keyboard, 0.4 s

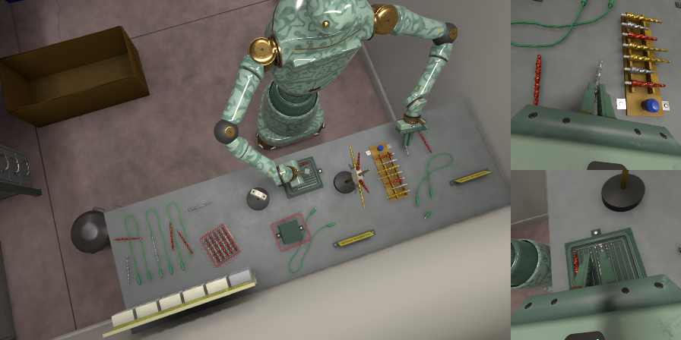R 241 1411 265, 64 75 19, 29 -1 -96, 15. L 725 1421 408, 12 74 -66, -98 0 -18, 7. Base. Camera 1463, 1 98 19, 100 -1 0

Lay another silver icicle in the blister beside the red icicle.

R> a24 r26 w64 e6 j1 z31 L> r37 w34 q16 x1
